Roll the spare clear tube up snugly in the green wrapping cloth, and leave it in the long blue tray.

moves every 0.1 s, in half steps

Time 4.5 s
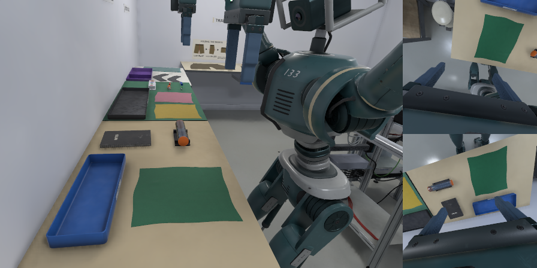C524 R489518446499600501513501401110e533477506 L520522362499600500486500599110e582486323

hold
hold
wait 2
L500500498
L500502492500496500500
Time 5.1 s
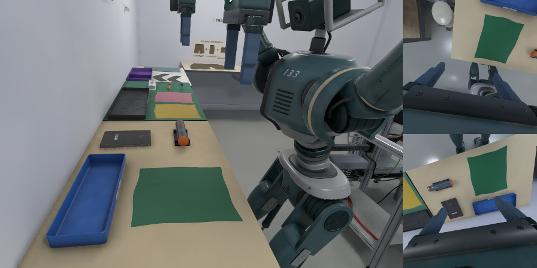C524 R489518446499600501513501401110e532477506 L520522362499600500486500599110e582486323

L502504484500488502500
L507506472498482502500
L509508460498474502500e528510489
L513514450500468504500e534514485
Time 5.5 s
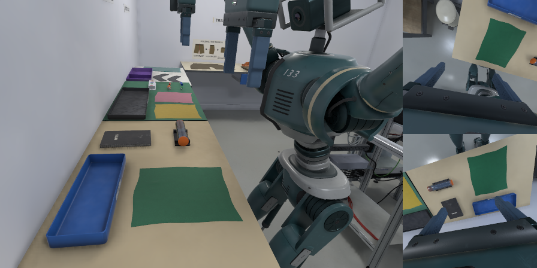C524 R489518446500600501513501401110e532477506 L521523356498600499474501596110e585488321

L515518444500462504500e540522481
L519524436500456504500e540530477
L523530434502452502500e542536475
L525538434504450502500e545540473
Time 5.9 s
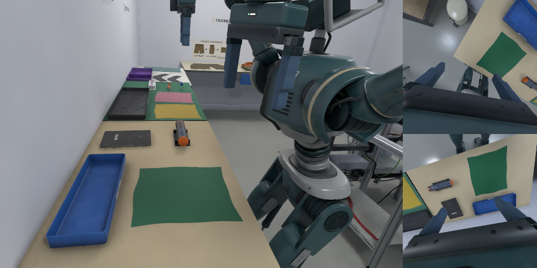C524 R489518446500600501513501401110e532477506 L525528343496600499445499584110e594494316

L527548435504448500500e543548473
L527556441504446500500e539556471
L525562448506448498500e535560471
L523570460508450498500e529564473
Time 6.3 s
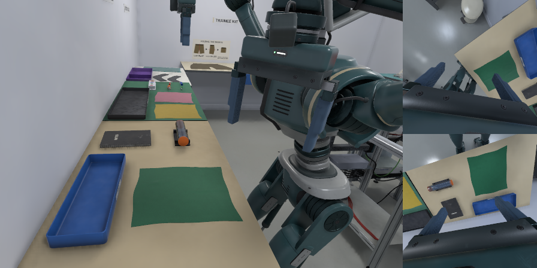C524 R489518446500600501513501401110e532476506 L530539330495600502418495556110e602506310

L519576470508452496500e520568474
L512580484508454494500e508574474
L506580496508458492500e498572476
L500578510506464492500e490572478
